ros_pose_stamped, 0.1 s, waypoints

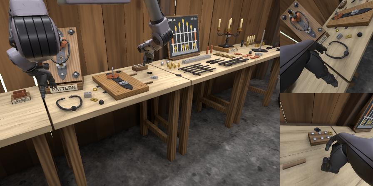R 454 -520 891, 16 21 -96, 74 -67 -2, 12, tips 15 28 109, 23 66 110, 5 43 74, -11 40 66, -27 37 59. L 160 220 974, 0 0 -100, -88 48 0, 96, tips 15 12 123, 26 -105 124, 5 -106 125, -16 -106 122, -40 -102 103. Base. Camera -742 254 1323, 77 -47 -43, -53 -85 -3
right_pose: {position: {x: 0.4545, y: -0.5198, z: 0.8914}, orientation: {x: -0.907, y: -0.400, z: -0.118, w: 0.065}}
right_gripper: {position: 0.0119}
right_thumb: {thumb_x: 0.0154, thumb_y: 0.0275, thumb_z: 0.1088}
right_index: {index_x: 0.0226, index_y: 0.0657, index_z: 0.1096}
right_middle: {middle_x: 0.0050, middle_y: 0.0431, middle_z: 0.0740}
right_ring: {ring_x: -0.0113, ring_y: 0.0399, ring_z: 0.0656}
right_little: {little_x: -0.0270, little_y: 0.0374, little_z: 0.0595}
left_pose: {position: {x: 0.1602, y: 0.2197, z: 0.9736}, orientation: {x: -0.510, y: 0.860, z: -0.001, w: 0.000}}
left_gripper: {position: 0.0960}
left_thumb: {thumb_x: 0.0150, thumb_y: 0.0120, thumb_z: 0.1231}
left_index: {index_x: 0.0259, index_y: -0.1054, index_z: 0.1244}
left_middle: {middle_x: 0.0050, middle_y: -0.1062, middle_z: 0.1253}
left_ring: {ring_x: -0.0161, ring_y: -0.1063, ring_z: 0.1217}
left_little: {little_x: -0.0397, little_y: -0.1020, little_z: 0.1032}
base: {forward: 0.0000, left: 0.0000, turn_left: 0.000}

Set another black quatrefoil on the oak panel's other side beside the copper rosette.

right_pose: {position: {x: 0.4362, y: -0.5653, z: 0.8812}, orientation: {x: -0.915, y: -0.381, z: -0.117, w: 0.059}}
right_gripper: {position: 0.0124}
right_thumb: {thumb_x: 0.0154, thumb_y: 0.0270, thumb_z: 0.1088}
right_index: {index_x: 0.0229, index_y: 0.0658, index_z: 0.1095}
right_middle: {middle_x: 0.0050, middle_y: 0.0432, middle_z: 0.0741}
right_ring: {ring_x: -0.0115, ring_y: 0.0399, ring_z: 0.0657}
right_little: {little_x: -0.0272, little_y: 0.0372, little_z: 0.0590}
left_pose: {position: {x: 0.1599, y: 0.2198, z: 0.9742}, orientation: {x: -0.514, y: 0.858, z: 0.000, w: 0.001}}
base: {forward: -0.0001, left: -0.0001, turn_left: 0.000}
